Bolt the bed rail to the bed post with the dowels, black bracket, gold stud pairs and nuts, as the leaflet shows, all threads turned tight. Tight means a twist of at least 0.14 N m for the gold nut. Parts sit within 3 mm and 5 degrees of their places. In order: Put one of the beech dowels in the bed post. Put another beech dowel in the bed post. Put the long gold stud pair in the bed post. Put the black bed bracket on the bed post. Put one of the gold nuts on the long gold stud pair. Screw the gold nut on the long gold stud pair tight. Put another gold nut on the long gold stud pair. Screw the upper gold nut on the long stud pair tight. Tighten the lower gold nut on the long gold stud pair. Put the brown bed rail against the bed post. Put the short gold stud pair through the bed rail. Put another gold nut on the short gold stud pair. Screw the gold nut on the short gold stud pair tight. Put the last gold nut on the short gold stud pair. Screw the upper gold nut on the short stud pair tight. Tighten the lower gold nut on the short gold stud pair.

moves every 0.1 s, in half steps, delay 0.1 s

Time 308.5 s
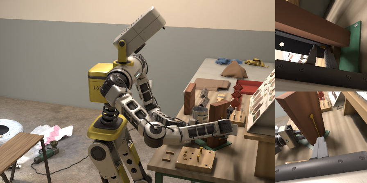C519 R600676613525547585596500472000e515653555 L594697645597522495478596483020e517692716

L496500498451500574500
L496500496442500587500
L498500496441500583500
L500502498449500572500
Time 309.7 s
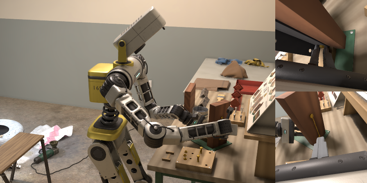C519 R600676612525547585596500472000e515653555 L594698645588547488452581465012e517693714

L502500502536502450500
L502500502517502479510
L500500500493500514505
L496502498470498547500
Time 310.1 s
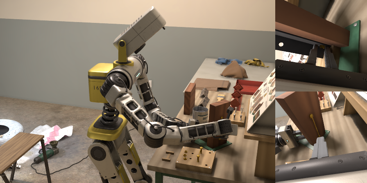C519 R600676613525547585596500472000e515653555 L594697645598521495478596484022e517692716

L496502498453498572500
L496500496441500585500
L498500496441500585500
L500502498447502576500
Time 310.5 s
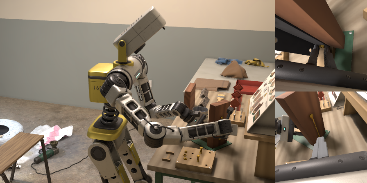C519 R600676613525547585596500472000e515653555 L594698645574564479435560454017e516693712

L500502498462502554500
L498504498483500525500
L500506498509500488492
L502504502536500448500
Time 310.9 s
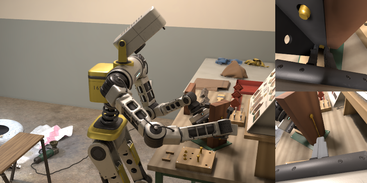C519 R600676613525547585596500472000e515653555 L594699645553577464421527445017e520691709

L502500502540500442500
L500500502523500467496
L500500500
L500500500500500500496
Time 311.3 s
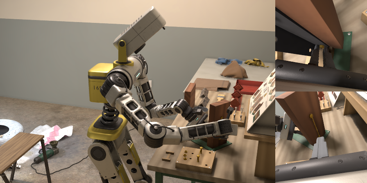C519 R600676613525547585596500472000e515653555 L594699645574564479435560454012e517692712

hold
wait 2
L500502500521500469500
L500500498541500438500e493502516
L500500500551500428500
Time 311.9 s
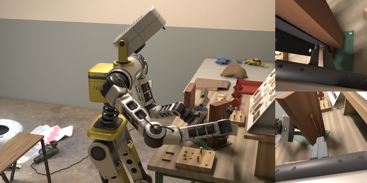C519 R600676613525547585596500472000e515653555 L594699645583554485445574460012e516693712

L498498498547502434500
L498498498530502459500
L498500498510502490510
L496500498483500527505
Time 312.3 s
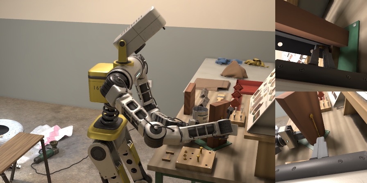C519 R600676613525547585596500472000e515653555 L594698645598521495479596485013e516693715

L494504496460500560500
L496500496445500578500e503500480
L498500498442500587500
L500500498443500580500
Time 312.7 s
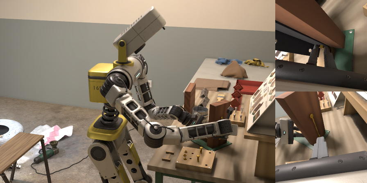C519 R600676613525547585596500472000e515653555 L593698644580557483442570458017e515693713

L498502498451502570500
L498504498470502543500
L498504498491500512492
L500506500517500477500
